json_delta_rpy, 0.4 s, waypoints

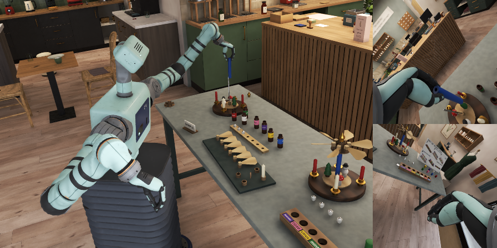R 320 -544 312, 0 0 -100, 100 -8 0, 0, tips 12 36 104, 18 44 105, 3 41 105. L 422 666 353, 0 0 -100, -87 -49 0, 9, tips 13 -29 104, 17 -53 105, 3 -48 105. Base. Camera 602 -1241 928, -21 87 -45, 98 19 -10

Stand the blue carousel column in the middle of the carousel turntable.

{"right": {"position": {"x": -0.1, "y": 0.0, "z": -0.2}, "thumb": {"thumb_x": 0.2, "thumb_y": 3.7, "thumb_z": -1.3}, "index": {"index_x": -0.3, "index_y": -2.4, "index_z": -0.9}, "middle": {"middle_x": 0.2, "middle_y": -1.3, "middle_z": -0.7}}, "left": {"position": {"x": -13.7, "y": 73.3, "z": -5.3}, "rotation": {"roll": 0.3, "pitch": 0.3, "yaw": 6.3}, "grip": 0.00, "thumb": {"thumb_x": 1.0, "thumb_y": -12.0, "thumb_z": -4.0}, "index": {"index_x": 0.4, "index_y": 10.7, "index_z": -3.7}, "middle": {"middle_x": 0.4, "middle_y": -0.2, "middle_z": -1.0}}, "base": {"forward": 0.0, "left": 0.5, "turn_left": 0.0}}
